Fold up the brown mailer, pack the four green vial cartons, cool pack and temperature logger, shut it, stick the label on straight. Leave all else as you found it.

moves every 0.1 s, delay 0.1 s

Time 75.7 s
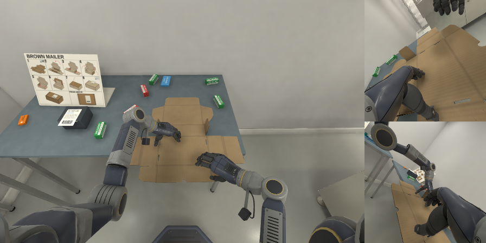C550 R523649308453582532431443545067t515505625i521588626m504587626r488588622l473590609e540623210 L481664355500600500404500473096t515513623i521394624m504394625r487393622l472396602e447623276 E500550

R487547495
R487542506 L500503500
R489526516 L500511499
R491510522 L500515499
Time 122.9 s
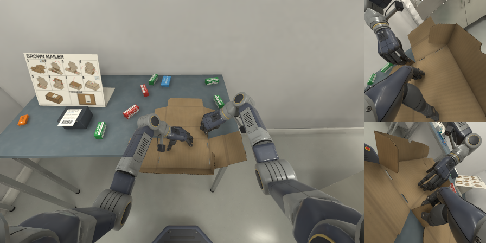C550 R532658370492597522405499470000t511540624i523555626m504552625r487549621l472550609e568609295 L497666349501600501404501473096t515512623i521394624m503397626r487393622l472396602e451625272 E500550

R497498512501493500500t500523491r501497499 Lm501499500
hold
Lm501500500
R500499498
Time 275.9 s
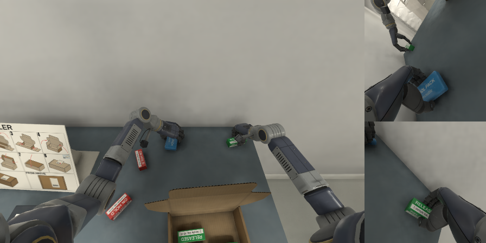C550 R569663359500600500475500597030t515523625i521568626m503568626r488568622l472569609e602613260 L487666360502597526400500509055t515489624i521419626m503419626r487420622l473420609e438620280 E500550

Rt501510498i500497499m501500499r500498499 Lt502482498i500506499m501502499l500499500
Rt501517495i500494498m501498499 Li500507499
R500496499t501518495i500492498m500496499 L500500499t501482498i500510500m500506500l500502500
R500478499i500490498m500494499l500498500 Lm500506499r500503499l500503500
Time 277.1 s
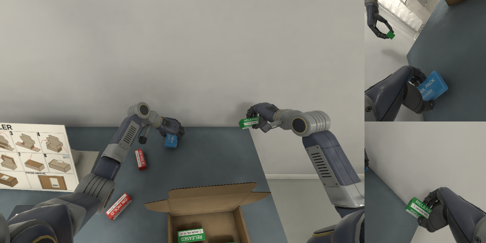C550 R575622357493596526474473593028t516525624i521568626m504568625r488568621l473565609e609608251 L487657359502597526400500509053t515487624i521419625m504419625r487420621l473422609e437619280 E500550

R501490498 L474478497500484495500
L468481497499480494500
L468481497499480493500
R499499499 L468480497499480493500t499481497i500510499
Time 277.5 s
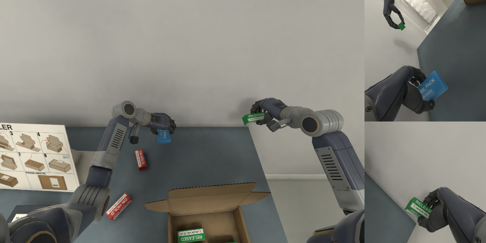C550 R576617356491595530474469591028t516525624i521568626m504568625r488568621l473565609e610607249 L474647358504596526402509482053t515487624i521419625m504419625r487420621l473422609e434623272 E500550

L469480497499480494500
L469481497499481494500
L469481496500481494500e496504487
L469480497500480494500
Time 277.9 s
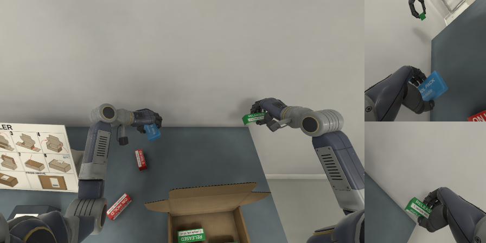C550 R576617356491595530474469591028t516525624i521568626m504568625r488568621l473565609e610607249 L461638357506596527413518454053t515487624i521419625m504419625r487419621l473422609e434626265 E500550

L469480497499480494500
L469480497499481494500
L469481496499481494500
L469481496500480494500
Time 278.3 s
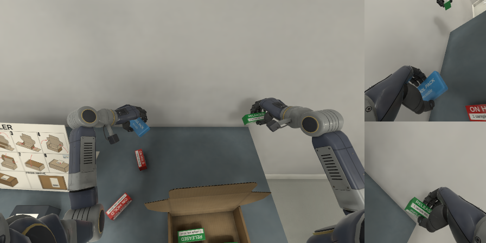C550 R576617356491595530474469591028t516525624i521568626m504568625r488568621l473565609e610607249 L447630356507596527433525430053t515487624i521419625m504419625r487419621l473422609e434627261 E500550

Rt499517496i499490497m500495498 L469480497500480494500
L469480497499481494500
L468480497499481494500
L469480497499480494500
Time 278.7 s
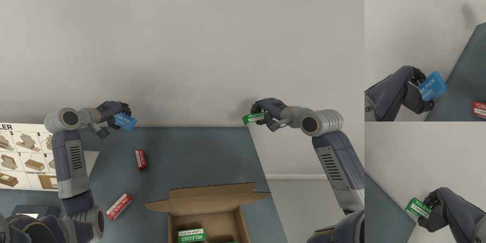C550 R576617356491595530474469591028t515525624i521567625m504568625r488568621l473565609e610607250 L436623355507596529456529415053t515487624i521419625m504419625r487419621l473422609e434627260 E500550

L471482497500482494500
L482488497500489496500
L494495498500496499500
hold
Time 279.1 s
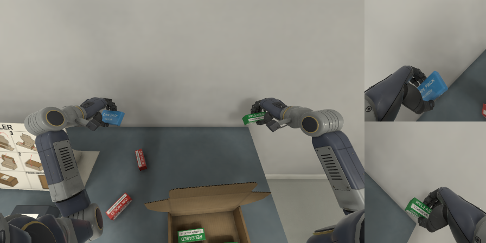C550 R576617356491595530474469591028t515525624i520567625m504567625r488568621l473565609e611607250 L426617354508595530477531408053t514487624i521419625m504419625r487419621l473422609e433627261 E500550

hold
hold
hold
L499500499
R500499498
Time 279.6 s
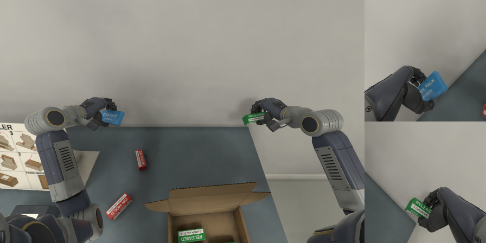C550 R576617356491595530474469591028t515525624i520567625m504567625r488568621l473565609e610607250 L426617354507595530477531408053t514487624i521419625m504419625r487419621l473422609e432627261 E500550

hold
hold
hold
B498499500
B491498500
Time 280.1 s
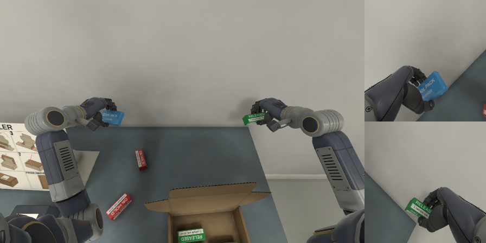C550 R576617356491595530474469591028t515525624i520567625m504567625r488568621l473565609e610607249 L426617354507595530477531408053t514487624i521419625m504419625r487419621l473422609e432627261 E500550

B481495500
B470493500
B461490500
B453488501
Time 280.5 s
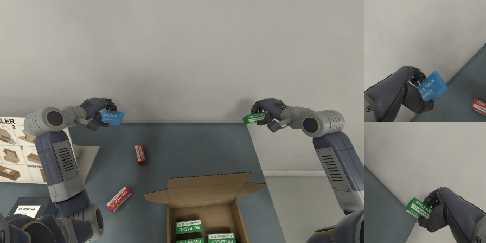C550 R576617355491595530474469591028t515525624i520567625m504568625r488568621l473565609e610607250 L426617353508595530477531408053t514487624i521419625m504419625r487419621l473422609e432627261 E500550

L500499498 B447487501
B442486500
Lt501482497i500510499m499504499r501502500 B438485500
B436484501
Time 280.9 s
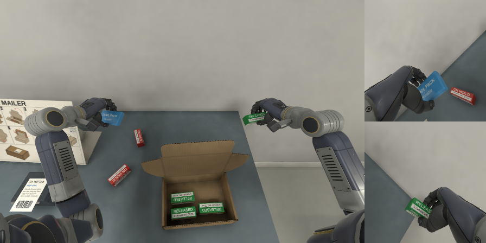C550 R576617356491595530474469591028t515525624i520567625m504568625r488568621l473565609e611607249 L426617353508595530477531408053t514487624i521419625m504419625r487419621l473422609e433627260 E500550

B436484501
B437484500
B439485500
B443486501
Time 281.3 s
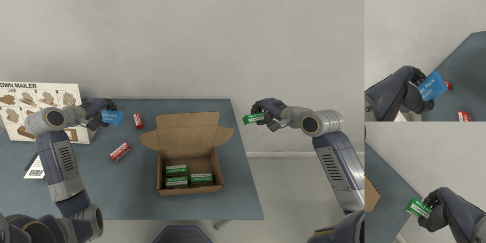C550 R576617356491595530474469591028t515525624i520567625m504567625r488568621l473565609e609607253 L426617354507595530477531408053t515487624i521419625m503419625r488419621l473422609e431627265 E500550

B449487501
Ri500491498r500499500 B456489500
B465491500
B474493500
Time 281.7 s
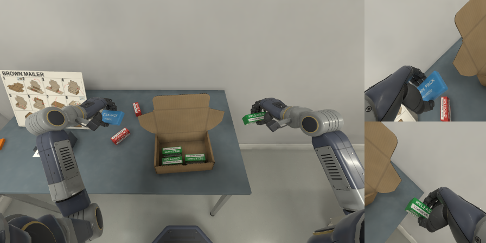C549 R576617357491595530474469591028t515525624i521568625m504568625r488568622l473565609e610607251 L426617355507595530477531408053t515487624i521419625m503419625r488419621l473422609e432627262 E500550

B484496500
hold
hold
hold
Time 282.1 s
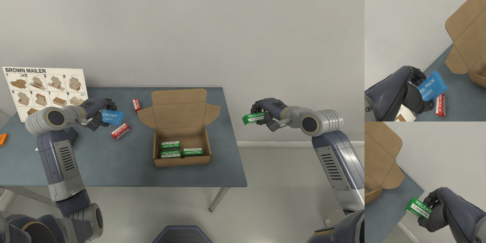C549 R576617357491595530474469591028t515525624i521568625m504568625r488568622l473565609e610607251 L426617355507595530477531408053t515487624i521419625m503419625r488419621l473422609e432627262 E500550

hold
hold
hold
hold
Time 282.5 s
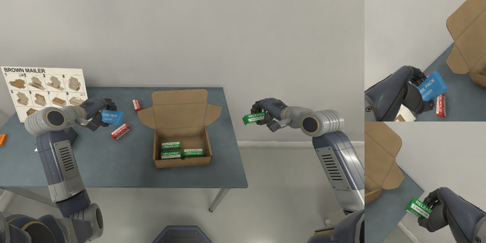C550 R576617356491595530474469591028t515525624i521568625m504568625r488568622l473565609e610607249 L426617354507595530477531408053t515487624i521419625m503419625r488419621l473422609e432627261 E500550

hold
hold
hold
R485499481498501500500
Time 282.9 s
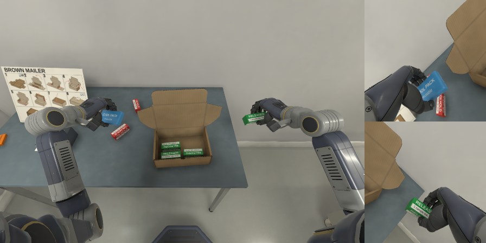C550 R576617356491595530474469591028t515525624i521568625m504568625r488568622l473565609e610607249 L426617354507595530477531408053t515487624i521419625m503419625r488419621l473422609e433627261 E500550

R469499463495503499500
R460498460494504499500
R456498465494504499500
R451499476494503499500e494504523
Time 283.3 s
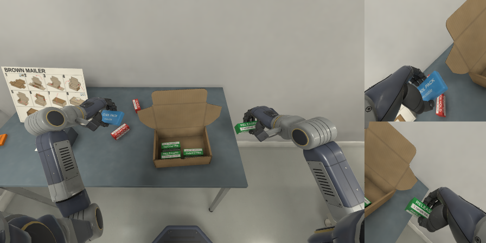C550 R563617343494597524477475594028t515525624i521568625m504568625r488568622l473565609e607611246 L426617354507595530477531408053t515487624i521419625m503419625r488419621l473422609e433627261 E500550

R447500488494503499500e494499542
R446500495493503499500e489496555
R446502499493503499500e482494559
R449510507494503499500e477495554
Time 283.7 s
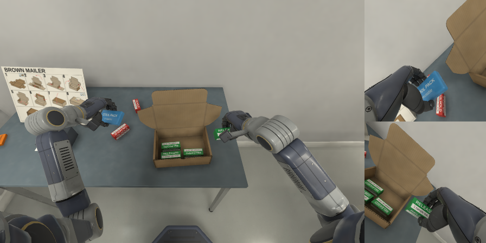C550 R538617337497599513482486597028t515525624i521568625m504568625r488568622l473565609e600611268 L426617354507595530477531408053t515487624i521419625m503419625r488419621l473422609e433627261 E500550

R454520514495503499500e473497544
R461529521495503499500e473499534
R467534526494503499500e474499527
R471536528494503499500e474498524
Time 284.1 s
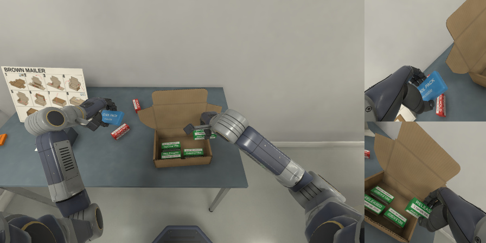C550 R520629345499600504487496599028t515525624i521568625m504568625r488568622l473565609e589610284 L426617354507595530477531408053t515487624i521419625m503419625r488419621l473422609e433627261 E500550

R474537526496503500500e476498520
R484541516498502500500e485505504
R495545505e494512489
R501547499e498515483
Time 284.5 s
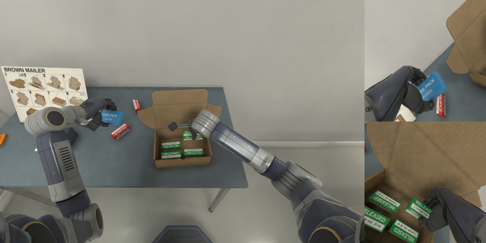C550 R512645352501600499490501600028t515525624i521568625m504568625r488568622l473565609e582610288 L426617354507595530477531408053t515487624i521419625m503419625r488419621l473422609e433627261 E500550

R502545498e498513483
R501533499
R501519499t500513497i500492498m500496498
R501508499t500504499i500497499m500499499r500499500
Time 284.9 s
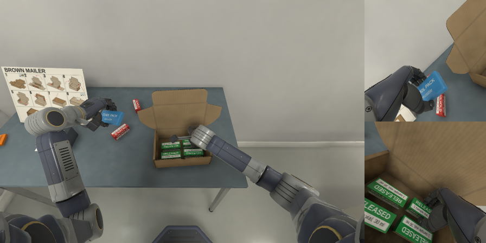C550 R512662353500600500490500600028t515525624i521568625m504568625r488568622l473565609e580616282 L426617354507595530477531408053t515487624i521419625m503419625r488419621l473422609e433627261 E500550

R501502499t500499500i500501500m500501500r500501500l500501500
Rt500498500i500502500m500502500r500503500l500503500
Rt500497500i500504500m500503500r500504500l500504500
Rt500496500i500504500m500504500r500505500l500505500
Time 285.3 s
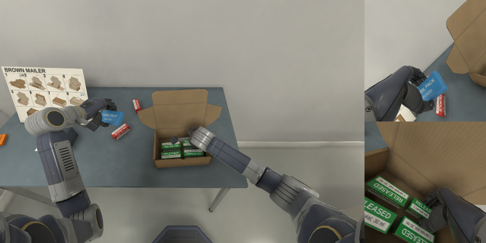C550 R512663353500600500490500600033t515522624i521570625m504570625r488571622l473568609e580616281 L426617354508595530477531408053t515487624i521419625m503419625r488419621l473422609e433627261 E500550

Rt500495500i500505500m500505500r500505500l500509500
Ri500503500m500503500r500503500
hold
Rt501500500
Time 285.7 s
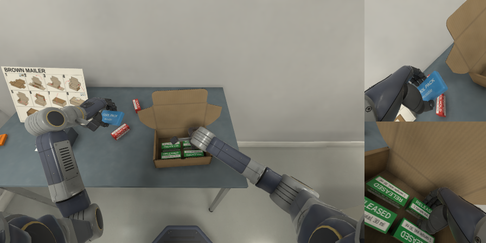C550 R512663353500600500490500600041t515518624i521575625m504574625r487575622l473576609e580616281 L426617354508595530477531408053t515487624i521419625m503419625r488419621l473422609e433627261 E500550

Rt500501500
Rt500501500
R500496499 L502499495
R500479499 L513499479498497502500
R501460499e504489514 L525499462496494505500
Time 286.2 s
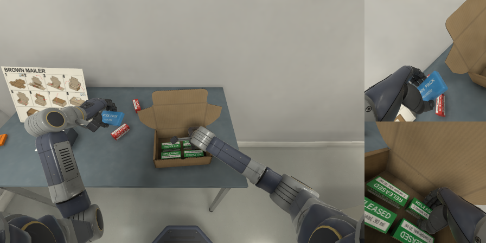C550 R512659352500600500490500600041t515519624i521575625m504574625r487575622l473577609e581616282 L428617350506596529478530407053t515487624i521419625m503418625r488419621l473422609e435628258 E500550

R501451499e505485518 L534498455494493506500
R502451496t500496500i500504500m500505500r500504500l500505500e504486517 L538498458494493505500
R508456484501496501500t500493500i500507500m500507500r500507500l500507500e512492502 L545500469494493505500
R514463470503491501500e521499486 L551500479494493505500m501504500r499502500
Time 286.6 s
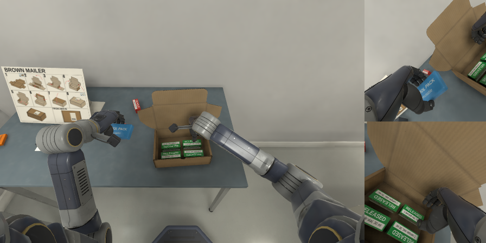C550 R514638350499600501488499599048t515516624i521578625m504579625r487579622l473581609e584610287 L444617334495598521487520403053t515487624i521419625m503419625r488419621l473422609e443631249 E500550

R518466463503489501500i500503500 L555499485494493506500
R522468463503489501500 L555501489494493506500
R530475469503489501500 L552510498494493505500
R535483476503490501500e528501460 L546517506495494505500
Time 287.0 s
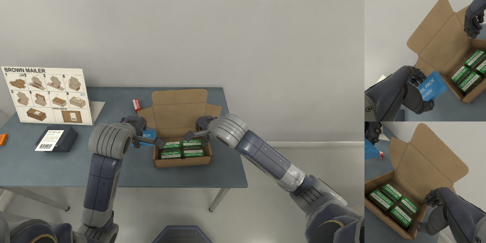C550 R524625336497600507472493596054t515512624i521581625m504581625r487582622l473584609e595612275 L467619330485598511496511401053t515487624i521419625m504418626r487419622l473422609e444630258 E500550

R523491486e518499473 L527513506497496503500
R508497494500498500500e506499491 L509504501
Re501499500 L499500499
hold
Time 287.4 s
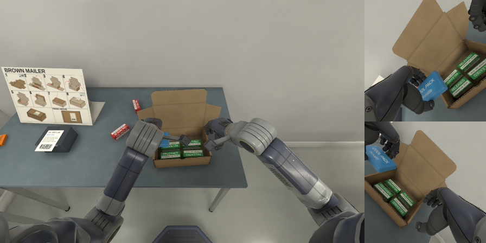C550 R530623332496600508467491594054t515512624i521581625m504581625r487582622l473584609e599612267 L474623332482598508500508400053t515487624i521419625m504418626r487419622l473422609e444629262 E500550

hold
hold
R501500500
R501500500
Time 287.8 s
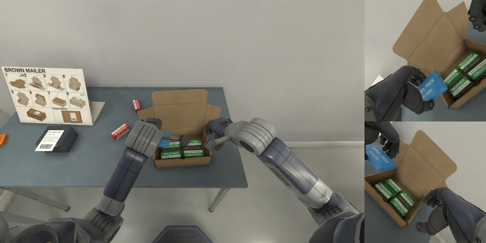C550 R530623332496600508467492594054t515512624i521581625m504581625r487582622l473584609e600612268 L474623332482598508499508400053t515487624i521419625m504418626r487419622l473422609e445629261 E500550

hold
hold
R522500496502496501500 L515515509498497502500
R543500495503491501500 L530530519496494505500
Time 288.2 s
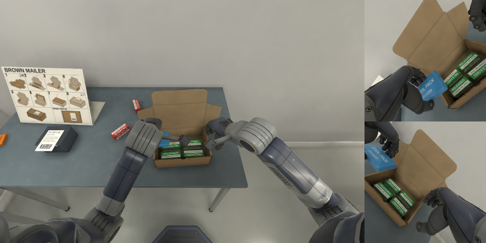C550 R534623332496600509464491593054t515512624i521581625m504581625r487582622l473584609e602612263 L477625333482598506501507400053t515487624i521419625m504418626r487419622l473422609e446628263 E500550

R550500506504489501500 L536536523495493506500
R547500520504489501500 L534536522495494505500
R541500531503489502500 L520535514497496503500
R535497535504491502500e516482508 L505534505
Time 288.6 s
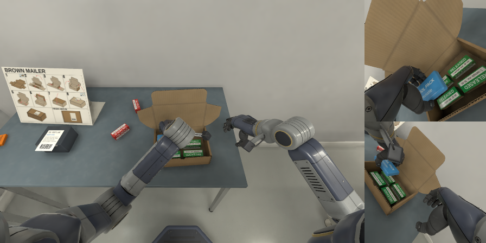C550 R551624339492599512452485586054t515512624i521581625m504581625r487582622l473584609e607609252 L488639342474597498509500400053t515487624i521419625m504418626r487419622l473422609e449625272 E500550

R527486534505499501500 L498534499
R521476530505506501500 L498531498
R517473529504509502500 L499524498
R517473530504511502500 L499517499t501487498i500508499r501502500
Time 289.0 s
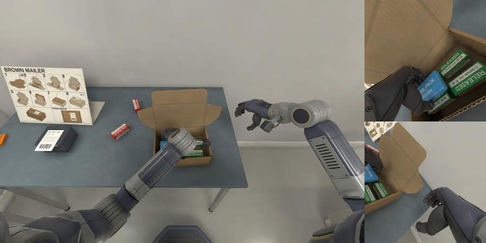C550 R563616354490598518453479585054t515512624i521581625m504581625r487582622l473584609e613602257 L489653342474596497510500400053t515487624i521419625m504418626r487419622l473422609e449627267 E500550

R518473531505511501500 L499509499t500495500i500503500m500501500r500501500
R518473531505510501500e504483519 L499502499t500501500i500499500m500499500r500499500l500499500
R517472530505510502500 Lt500502500i500498500m500497500r500497500l500497500
R515474528504510502500 L499498499t500503500i500496500m500496500r500496500l500496500
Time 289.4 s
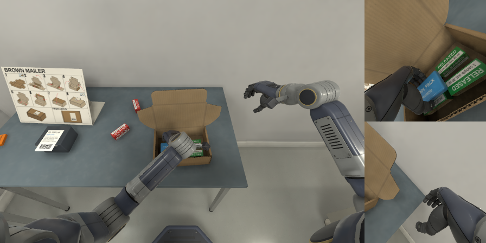C550 R571605368491596526467472590054t515512624i521581625m504581625r487582622l473584609e614596266 L489657342474596498510500400056t515489624i521418625m504417626r487419622l473422609e449628265 E500550

R509484517503506501500 L499485499t500504500i500496500m500495500r500495500l500495500
L500470499t500505500i500496500r500495500l500491500
L500464498
L496465498e499494516
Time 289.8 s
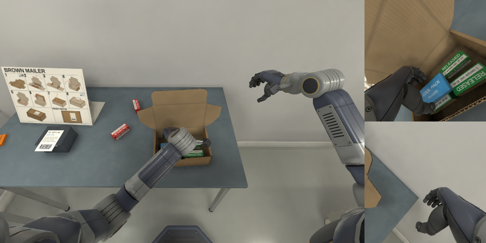C550 R575600375491595530474469592054t515512624i521581625m504581625r487582622l473584609e615592271 L489649342474597498510500400065t515493624i521413625m504412626r487413622l472412609e449627267 E500550

L478473498502503498500l500499500
R498499499 L458481498504505496500
L449485496504506495500
L448486495504506495500
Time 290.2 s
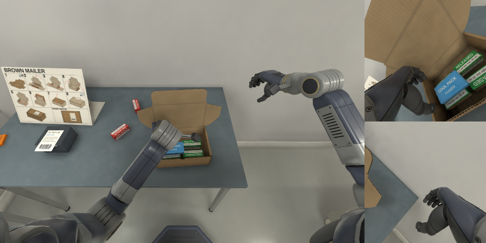C550 R574600375491595530474469591054t515512624i521581625m504581625r487582622l473584609e614592271 L477638341478598503505504400067t515495624i521413625m504412626r487412622l473410609e445628265 E500550

L449486496505506495500
L450486497505506496500
L450486497505506496500
L449486496505506496500
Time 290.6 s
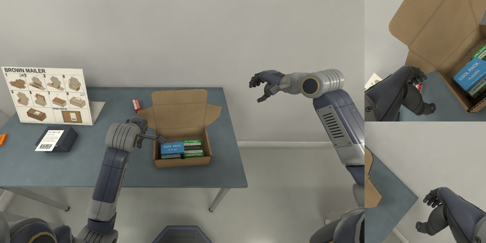C550 R575599375491595530474469591054t515512624i521581625m504581625r487582622l473584609e615592271 L456632340486598511496511401067t515495624i521413625m504412626r487412622l473411609e444631251 E500550

L448486496505506496500
L449486496505506495500
L450486496505506495500
L450486496504506496500
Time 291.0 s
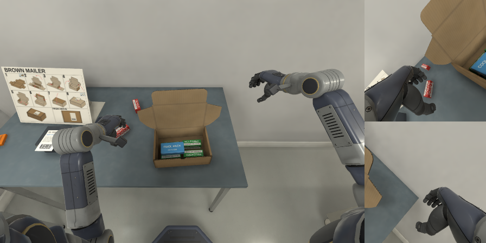C550 R575599375491595530474469591054t515512624i521581625m504581625r487582622l473584609e615592271 L431625339495598521487520403067t515495624i521413625m504412626r487412622l473411609e443631248 E500550

L449486497504506496500
L449486497505506495500
L450487496505506495500
L454487496504506495500
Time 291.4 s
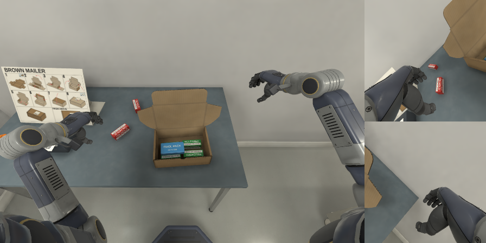C550 R575600375491595530474469591054t515512624i521581625m504581625r487582622l473584609e615592271 L409619337504596528479528406067t515495624i521413625m504412626r487412622l473411609e433629255 E500550

L471491497503504497500
hold
hold
hold
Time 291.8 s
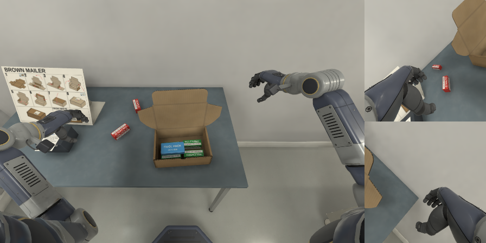C550 R575599375491595530474469591054t515512624i521581625m504581625r487582622l473584609e615592271 L402617337508595531477531408067t515495624i521413625m504412626r487412622l473411609e429627257 E500550

hold
hold
hold
hold
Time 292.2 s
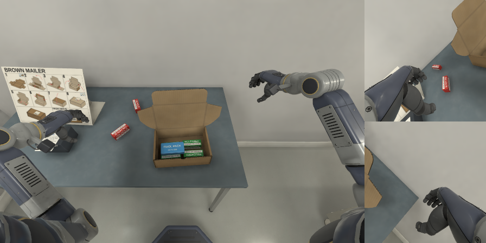C550 R575599375491595530474469591054t515512624i521581625m504581625r487582622l473584609e615592271 L402617337507595530477531408067t515495624i521413625m504412626r487412622l473411609e429627257 E500550

hold
R500482498
R500465498
R499458499e507473513
R499462499e506473512
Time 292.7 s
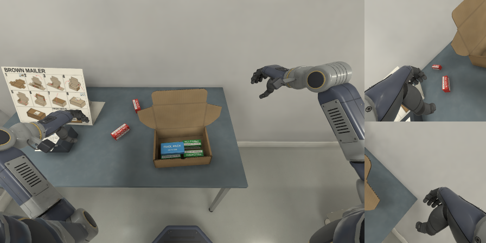C550 R574590375491595530474469591054t515512624i521581625m504581625r487582622l473584609e617585274 L402617337507595530477531408067t515495624i521413625m504412626r487412622l473411609e429627257 E500550

R499477499
R499492499
hold
hold
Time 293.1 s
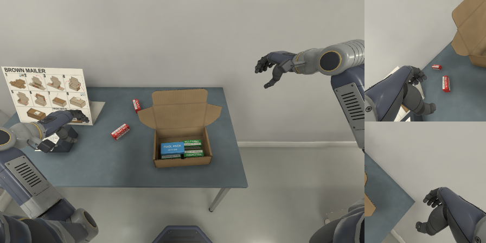C550 R574582375491595530474469591054t515512624i521581625m504581625r487582622l473584609e618581276 L402617337507595530477531408067t515495624i521413625m504412626r487412622l473411609e429627257 E500550

hold
B502505500
B507515500
B512526500
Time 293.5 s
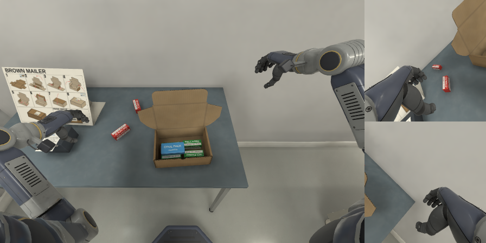C549 R574582375491595530474469591054t515512624i521581625m504581625r487582622l473584609e616581277 L402616337507595531477531408067t515495624i521413625m504412626r487412622l473411609e427627258 E500550

B516536500
B520544500
B523551500
B525555500
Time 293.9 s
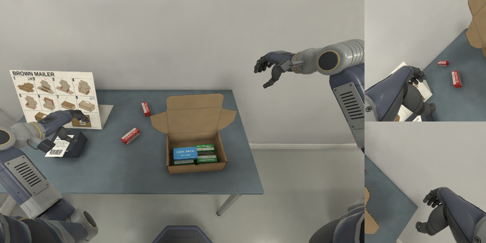C550 R574582375491595530474469591054t515512624i521581625m504581625r487582622l473584609e617581277 L402617337507595530477531408067t515495624i521413625m504412626r487412622l473411609e428627257 E500550

B527558500
B527559500
B526557501
L499500499 B525554501
